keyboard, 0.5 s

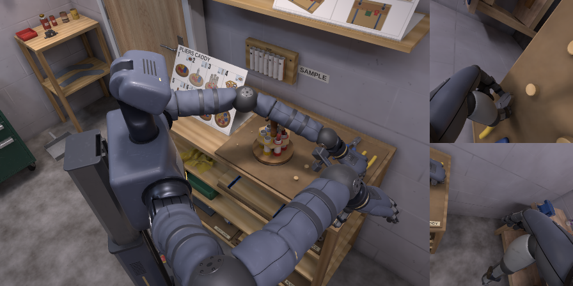R 289 697 420, 0 100 0, 96 0 27, 96, tips 15 -12 123, 21 106 124, 4 106 125, -13 107 122, -28 104 102. L 435 976 766, 29 91 30, -73 0 68, 9, tips 15 -29 125, 15 -63 126, 7 -43 71, -10 -40 63, -21 -40 57. Base. Camera 1004, -6 70 71, 100 9 0

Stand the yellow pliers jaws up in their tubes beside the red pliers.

L> r30 s1 x9 thumb 0 2 1 index 0 -1 0 middle 0 0 -4 ring 0 -1 -4 little -1 -1 -3
